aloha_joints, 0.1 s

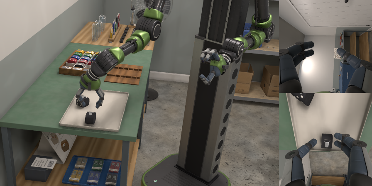R joints -9 26 59 -39 -71 -118, 632 -207 89, -11 -9 -99, -68 73 1, 46, tips 0 -32 145, 12 31 147, -12 31 146. L joints 3 -41 136 2 -35 -10, 440 221 349, 99 -6 16, 17 11 -98, 55, tips 0 37 135, 12 -35 135, -12 -36 136. Torso joints 817. Base. Camera 1587 831 845, -70 -56 -44, -65 76 7
[0.046, -0.714, 2.371, 0.029, -0.615, -0.167, 0.44, 0.000, 0.037, 0.135, 0.012, -0.035, 0.135, -0.012, -0.036, 0.136, -0.161, 0.449, 1.037, -0.672, -1.239, -2.064, 0.36, 0.000, -0.032, 0.145, 0.012, 0.031, 0.147, -0.012, 0.031, 0.146, 0.817, 0.000, 0.000, 0.000]

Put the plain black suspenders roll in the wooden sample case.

[0.046, -0.714, 2.370, 0.028, -0.615, -0.166, 0.44, 0.000, 0.037, 0.134, 0.012, -0.036, 0.136, -0.012, -0.036, 0.136, -0.165, 0.446, 1.020, -0.659, -1.209, -1.855, 0.37, 0.000, -0.032, 0.145, 0.012, 0.032, 0.146, -0.012, 0.031, 0.146, 0.817, 0.000, 0.000, 0.000]
